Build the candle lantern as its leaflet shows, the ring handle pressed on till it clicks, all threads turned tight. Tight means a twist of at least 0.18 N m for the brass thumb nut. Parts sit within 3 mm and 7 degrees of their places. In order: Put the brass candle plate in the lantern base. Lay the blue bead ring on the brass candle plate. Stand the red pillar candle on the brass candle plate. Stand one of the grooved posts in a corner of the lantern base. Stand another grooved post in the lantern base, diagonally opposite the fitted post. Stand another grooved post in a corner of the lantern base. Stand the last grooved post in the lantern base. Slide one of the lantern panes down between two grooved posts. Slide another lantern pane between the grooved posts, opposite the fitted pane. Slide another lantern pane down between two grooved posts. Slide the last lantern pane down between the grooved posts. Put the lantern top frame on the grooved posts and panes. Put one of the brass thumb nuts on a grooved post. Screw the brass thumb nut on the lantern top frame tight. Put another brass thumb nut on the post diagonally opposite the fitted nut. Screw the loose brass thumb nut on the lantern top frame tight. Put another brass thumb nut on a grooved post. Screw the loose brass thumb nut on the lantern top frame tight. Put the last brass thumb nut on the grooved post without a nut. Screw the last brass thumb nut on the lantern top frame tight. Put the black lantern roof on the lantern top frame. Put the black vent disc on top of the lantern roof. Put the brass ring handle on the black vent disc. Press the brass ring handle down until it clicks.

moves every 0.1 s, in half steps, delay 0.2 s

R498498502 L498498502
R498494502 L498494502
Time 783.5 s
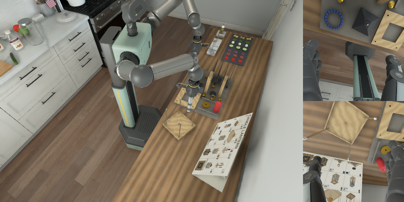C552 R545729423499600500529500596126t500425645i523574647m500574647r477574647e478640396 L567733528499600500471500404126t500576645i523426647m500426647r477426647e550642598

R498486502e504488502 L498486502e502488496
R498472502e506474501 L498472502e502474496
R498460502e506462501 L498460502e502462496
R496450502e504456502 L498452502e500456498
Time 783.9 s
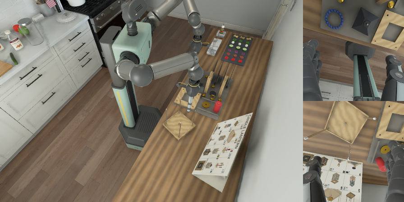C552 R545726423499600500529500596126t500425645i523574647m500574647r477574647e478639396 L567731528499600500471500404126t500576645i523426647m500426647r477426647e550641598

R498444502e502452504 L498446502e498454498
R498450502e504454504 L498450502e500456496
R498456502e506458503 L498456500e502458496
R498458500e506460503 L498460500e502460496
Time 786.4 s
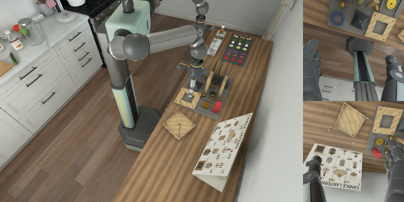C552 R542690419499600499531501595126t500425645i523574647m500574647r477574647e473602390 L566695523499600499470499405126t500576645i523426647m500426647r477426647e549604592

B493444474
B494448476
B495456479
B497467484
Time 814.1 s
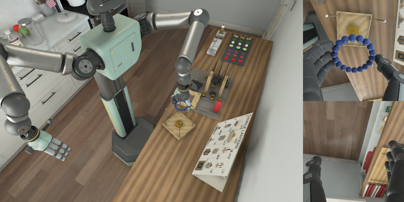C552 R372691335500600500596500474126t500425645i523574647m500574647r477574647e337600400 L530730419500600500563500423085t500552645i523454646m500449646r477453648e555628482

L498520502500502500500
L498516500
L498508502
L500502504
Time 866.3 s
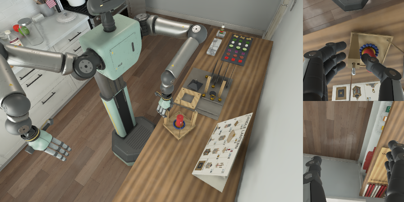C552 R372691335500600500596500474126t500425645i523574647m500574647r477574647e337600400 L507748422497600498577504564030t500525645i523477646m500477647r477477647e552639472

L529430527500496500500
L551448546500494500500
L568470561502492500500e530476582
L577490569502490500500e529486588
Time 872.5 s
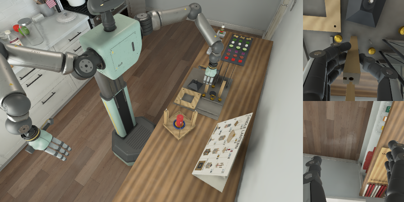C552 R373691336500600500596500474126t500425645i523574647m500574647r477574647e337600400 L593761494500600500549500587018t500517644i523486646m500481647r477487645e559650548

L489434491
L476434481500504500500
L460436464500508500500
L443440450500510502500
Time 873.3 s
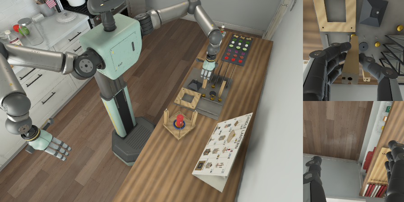C552 R372691336500600500596500474126t500425645i523574647m500574647r477574647e337600399 L582737483500600499555501584018t500517644i523486646m500481647r477487645e558642549

L430446438498512502500e503448450
L430446438498514502500e502446446
L430448440498514502500e498446443
L428444436498514502500e496448439
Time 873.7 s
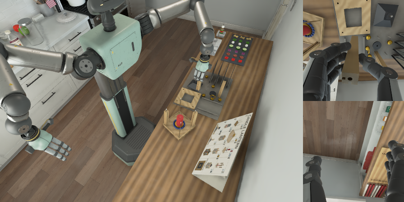C552 R372691336500600500596500474126t500425645i523574647m500574647r477574647e337600400 L565724468499600498564502577018t500517644i523486646m500481647r477487645e560629537

L430446438498512502500e494458439
L430446438498512502500e488452438
L434448443498512502500e480444438
L437452445498512500500e480450440
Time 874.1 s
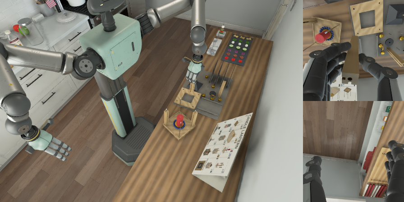C552 R372691336500600500596500474126t500425645i523574647m500574647r477574647e337600400 L551714455498600498570503571018t500517644i523486646m500481647r477487645e559620527

L448470456498510502500e485472448
L461490468500508502500
L478510482t500496499m500508497
L491522493498502500500
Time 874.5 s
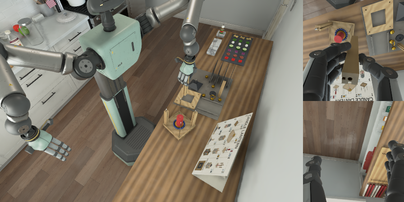C552 R372691335500600500596500474126t500425645i523574647m500574647r477574647e337600400 L538705443498600497576503565018t500517644i523486646m500481647r477487645e555611515

L498516502
hold
hold
hold
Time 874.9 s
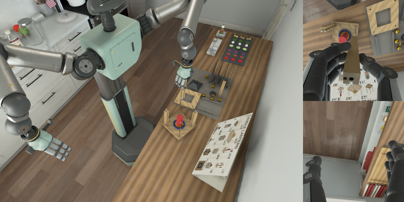C552 R373691335500600500596500474126t500425645i523574647m500574647r477574647e337600400 L535708440498600497578504563018t500517644i523486646m500482646r477487645e556612510

hold
hold
L502500504
hold
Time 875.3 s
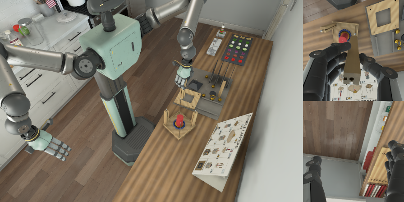C552 R372691335500600500596500474126t500425645i523574647m500574647r477574647e337600400 L535707440498600497578504563018t500517644i523486646m500482646r477487645e556612511

L501498506
hold
L500498504
hold
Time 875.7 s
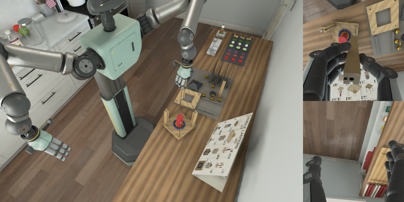C552 R372691335500600500596500474126t500425645i523574647m500574647r477574647e337600400 L535708440497600497577504563018t500517644i523486646m500482646r477487645e556612511

L497502506
L495508512502500500500
L493514513
L493516511502502498500
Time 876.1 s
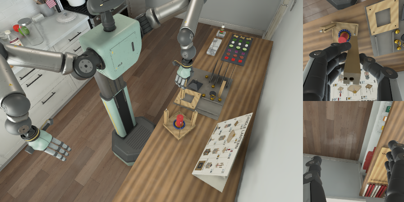C552 R372691335500600500596500474126t500425645i523574647m500574647r477574647e337600400 L535708441498600497578504563018t500517644i523486646m500482646r477487645e556612511

L495512510
hold
hold
hold
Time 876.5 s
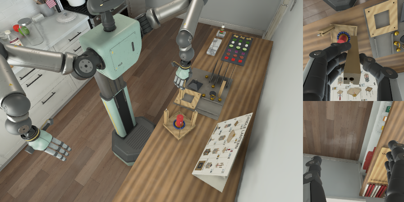C552 R372691335500600500596500474126t500425645i523574647m500574647r477574647e337600400 L534711443498600499578502562018t500517644i523486646m500482646r477487645e556613510

L500502504
L500504504
L500506504
L500508502
L500510502
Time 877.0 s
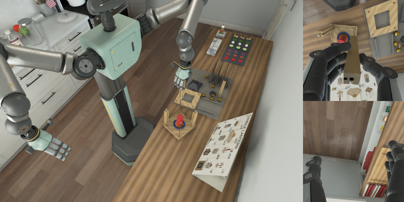C552 R372691335500600500596500474126t500425645i523574647m500574647r477574647e337600400 L534712443498600499578502562018t500517644i523486646m500482646r477487645e556613510

L500508504
L500504504
hold
hold
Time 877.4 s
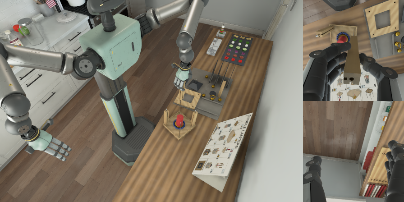C552 R372691335500600500596500474126t500425645i523574647m500574647r477574647e337600400 L534714443498600499578502562018t500517644i523486646m500482646r477487645e557615509

L500514504
L500532502
L500554502
L500568502e510534477
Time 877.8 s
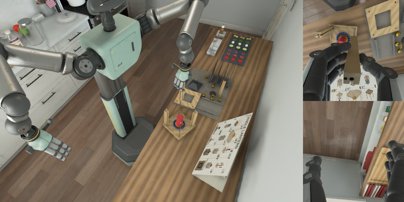C552 R372691336500600500596500474126t500425645i523574647m500574647r477574647e337600400 L534717443498600499578502562018t500517644i523486646m500482646r477487645e558617508

L500578502e511538475
L500580502
L500580504
L500580502
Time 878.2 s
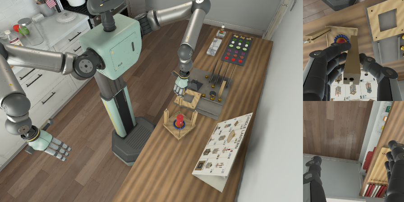C552 R372691335500600500596500474126t500425645i523574647m500574647r477574647e337600400 L534732442498600499578502562018t500517644i523486646m500482646r477487645e560623504

L500580504
L500576502e503546474
L500562502e500538478
L498548502e503542490
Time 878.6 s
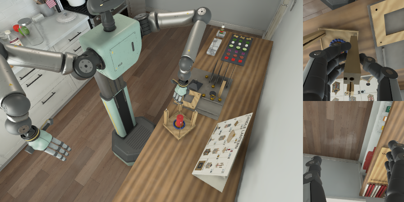C552 R372691335500600500596500474126t500425645i523574647m500574647r477574647e337600400 L533749442498600499578502563018t500517644i523486646m500482646r477487645e562635499

L500532502e504542500
L500522504e504534504
L501512506
L501506508
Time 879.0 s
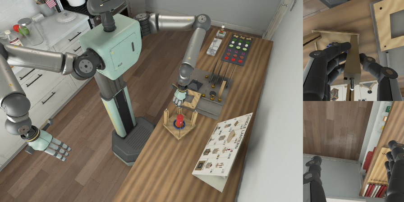C552 R372691335500600500596500474126t500425645i523574647m500574647r477574647e337600400 L533759442498600499578502562018t500517644i523486646m500482646r477487645e562643497

L499504508
L499504508
hold
hold
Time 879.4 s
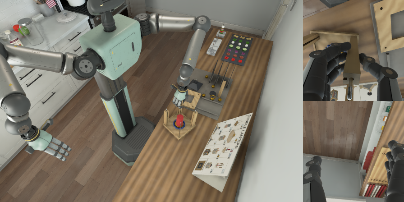C552 R372691335500600500596500474126t500425645i523574647m500574647r477574647e337600400 L533761443498600498578503563018t500517644i523486646m500482646r477487645e563646498

hold
Lt500498499m500504499
Lt500501500m500501500
L500500504i500499500m500499500r500499500
Lt500501500
Lt500501500i500498500m500499500r500498500
Lt500502500i500498500r500498500
Lt500506500i500494500m500496499r500494500
Li500493501m500495500r500493501
Lm500496500
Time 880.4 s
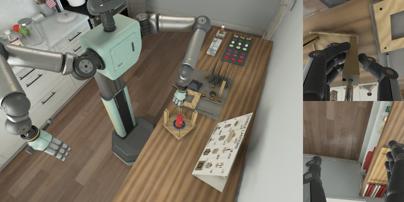C552 R372691335500600500596500474126t500425645i523574647m500574647r477574647e337600400 L533761443498600498578502563022t500518644i523485646m500479647r477485645e563646498

Lt500503500m500499500r500496501
L500490502i500498500m500501500
L500474504m500502500
L500452504
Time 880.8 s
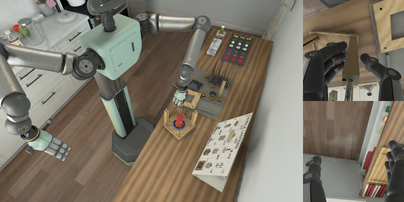C552 R372691335500600500596500474126t500425645i523574647m500574647r477574647e337600400 L533761443498600498578502563031t500523644i523479647m500475646r477479646e563646498

L500432504i500499500r500499500
L502422504t500502500i500497500m500499500r500497500
L507424507500498500500e494450517
L527438515500496500500
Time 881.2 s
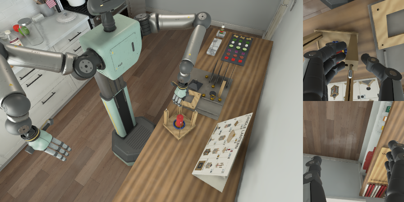C552 R372691335500600500596500474126t500425645i523574647m500574647r477574647e337600400 L534749443498600498578503562030t500524645i523477646m500477646r477478646e563638502

L553460528502494500500m500499500
L576482538502490500500
L592496544500488500500
L598504547500488500500
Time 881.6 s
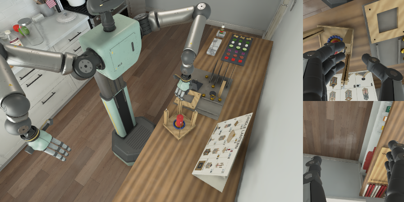C552 R372691335500600500596500474126t500425645i523574647m500574647r477574647e337600400 L539739446498600499576502565033t500526645i523475646m500476646r477475646e563632509

L598506547500488500500e499502548
L596504546500488498500
L596504544500488498500
L594504544502488498500
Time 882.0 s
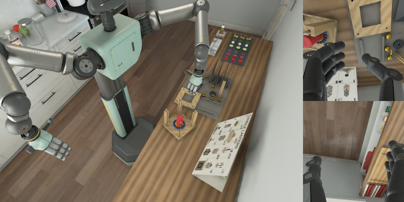C552 R373691336500600500596500474126t500425645i523574647m500574647r477574647e337600400 L560739455498600499570502571033t500526645i523475646m500475647r477475646e563633522

L596506546502488498500
L598506547500486498500e502524520
L598506547500486498500e503524512
L596506546500488498500e502512498
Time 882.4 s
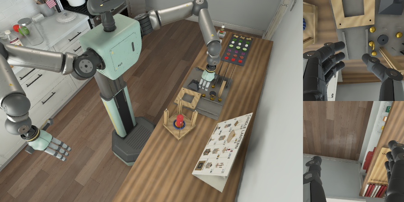C552 R372691336500600500596500474126t500425645i523574647m500574647r477574647e337600400 L581740464499600500564501577033t500526645i523475646m500475647r477475646e563635528

L594504544500488498500
L588502541500488498500
L579502536500490498500e506526483
L559502528500492498500e504520480
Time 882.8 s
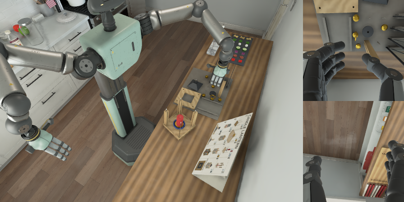C552 R372691336500600500596500474126t500425645i523574647m500574647r477574647e337600400 L602742474499600500556501583033t500526645i523475646m500475647r477475646e563639529

L542504523e502510480
L525498513500498498500
hold
hold
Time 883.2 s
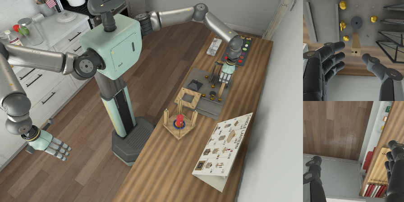C552 R373691336500600500596500474126t500425645i523574647m500574647r477574647e337601400 L617743481500600500551500586033t500526645i523475646m500475647r477475646e564642525

L498500502
hold
L498506502500498500500
L498518502
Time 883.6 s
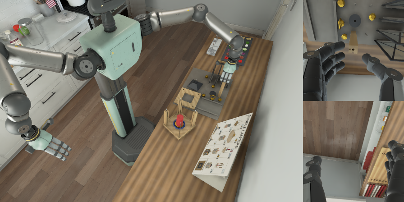C552 R372691336500600500596500474126t500425645i523574647m500574647r477574647e337601400 L617743481500600500550500586033t500526645i523475646m500475647r477475646e564642525

L498532502500498500500
L498542500500498500500
L498546500
L500546502
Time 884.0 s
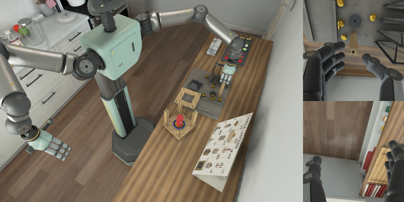C552 R372691336500600500596500474126t500425645i523574647m500574647r477574647e337601400 L617747481500600500549500587033t500526645i523475646m500475647r477475646e564644524

L500544502
L498542502
L498536502
L498528502
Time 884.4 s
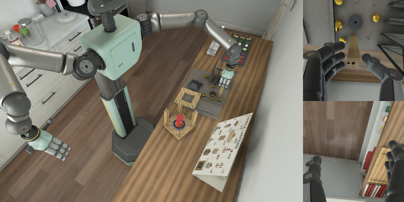C552 R372691336500600500596500474126t500425645i523574647m500574647r477574647e337601400 L617757481500600500549500587033t500526645i523475646m500475647r477475646e565650522

L500516502
L498506502
hold
L498498502
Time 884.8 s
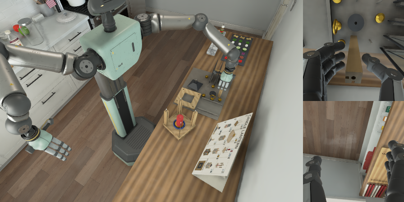C552 R372691336500600500596500474126t500425645i523574647m500574647r477574647e337601400 L617764481500600500549500587033t500526645i523475646m500475647r477475646e565654520

Lt500497500i500503500m500503500r500503500
Lt500494500i500507500m500505500r500506500
Lt500496500i500510500r500509500
Lt500496500i500505500m500505500r500504500
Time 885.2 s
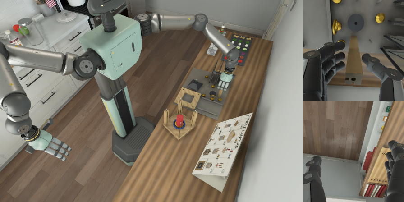C552 R372691336500600500596500474126t500425645i523574647m500574647r477574647e337601400 L617764481500600500549500587031t500525645i523476646m500476647r477476646e565654520

Lt500496500i500505500m500505500r500504500
Lt500496500m500505500r500503500
Lt500496500i500502500
Lt500498500m500501500r500501500
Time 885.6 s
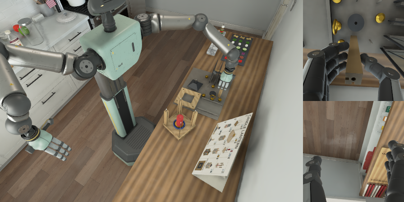C552 R372691336500600500596500474126t500425645i523574647m500574647r477574647e337601400 L617764481500600500549500587021t500520645i523483647m500482647r477483646e565654520

Lt500496498i500502499m500503498r500501499
Lt500494498r500501499
Lt500493498i500504499m500506498r500503499
hold
hold
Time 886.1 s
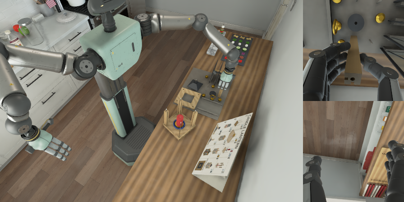C552 R372691336500600500596500474126t500425645i523574647m500574647r477574647e337601400 L617764481500600500549500587019t500518644i523486646m500482646r477485646e565654520

Lm500508498
hold
Li500501500
hold
L498498502
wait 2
L498480502
L498462502
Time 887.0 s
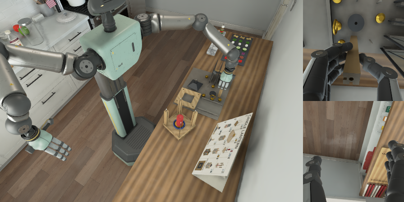C552 R372691336500600500596500474126t500425645i523574647m500574647r477574647e337601400 L617764481500600500549500587018t500517644i523489645m500482647r477488645e565654520

L498446502
L496438502
L492432499500506502500
L485430494500514502500e497456508
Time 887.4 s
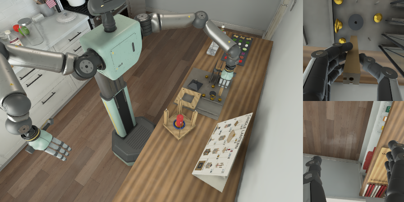C552 R372691336500600500596500474126t500425645i523574647m500574647r477574647e337601400 L617757481500600500549500587018t500517644i523489645m500482647r477488645e565650522

L469430485500526500500
L454432475502538500500
L441442470502552500500
L433448465500560500500
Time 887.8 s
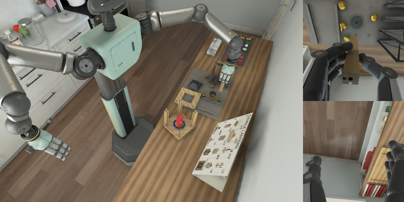C552 R372691336500600500596500474126t500425645i523574647m500574647r477574647e337600400 L614742479500600500558500582018t500517644i523489645m500482647r477488645e564641526

L428454460500566500500
L428460460502568500500e492464495
L426462458502568500500
L428464456500568500500
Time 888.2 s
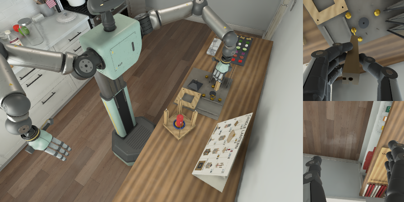C552 R372691336500600500596500474126t500425645i523574647m500574647r477574647e337600400 L600731471500600500586500550018t500517644i523489645m500482647r477488645e563634529

L430466454500566500500
L431468452502568500500
L433472453502568502500
L435474451500566502500e494472461
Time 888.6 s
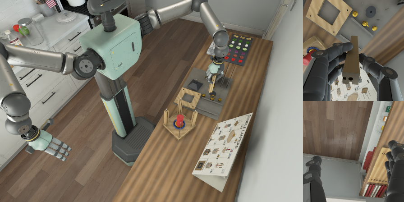C552 R372691336500600500596500474126t500425645i523574647m500574647r477574647e337600400 L585723461501600500600499501018t500517644i523489645m500482647r477488645e561627527

L437474449500566500500e491468455
L437476449500568500500e489470449
L437478447502568500500
L439480445502568500500
